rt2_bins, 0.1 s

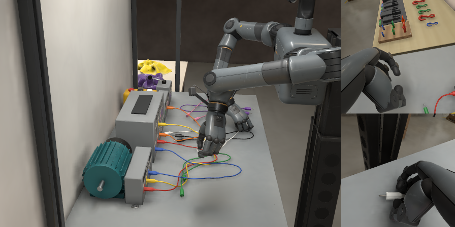R 223 -157 -2, -26 -28 -93, -57 82 -8, 10, tips 18 28 107, 26 64 108, 6 44 75, -13 40 66. L 411 471 203, 37 -6 -93, 29 -94 17, 9, tips 17 -28 107, 26 -65 109, 6 -43 75, -13 -40 66. Base. Camera 388 1640 847, 9 -91 -40, -99 -11 1

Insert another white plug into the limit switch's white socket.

0 128 128 128 128 128 128 244 128 130 128 128 126 128 128 128 128 128 128 128 128 128 128 128 128 128 230 128 128 128 128 128 128 128 128 128 128 128 128 128 128 128
